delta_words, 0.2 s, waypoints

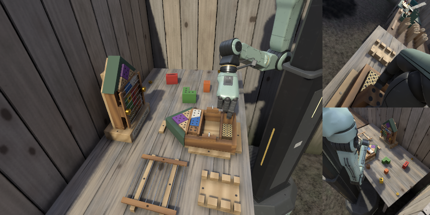R 238 509 619, 1 100 0, -29 0 -96, 19, tips 20 30 148, 20 81 150, 8 54 75, -13 52 67. Base. Camera 637, -6 59 80, 99 10 0

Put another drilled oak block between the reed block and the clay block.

R down 5 close 15t503525493i504476492m500499501r500500500 B500500500
